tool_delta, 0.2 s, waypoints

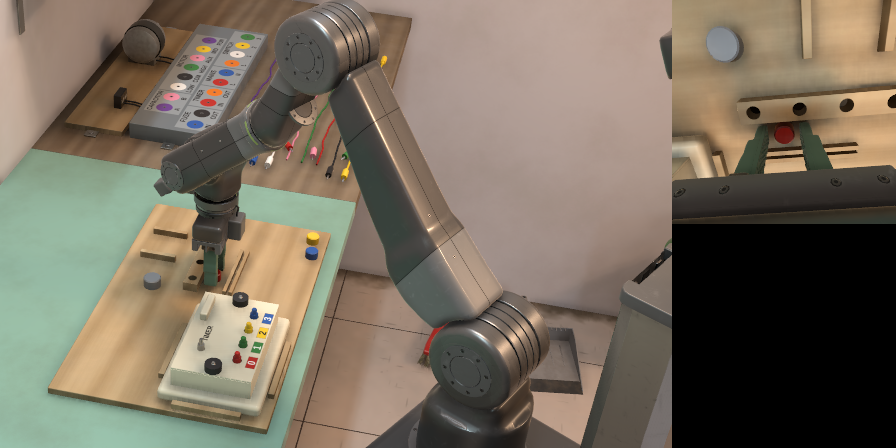R -108 1078 1440, 0 100 0, 18 0 98, 34. Base. Camera 1107, 5 56 83, 100 -8 0

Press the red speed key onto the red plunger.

R500500500500500500466 B500500500
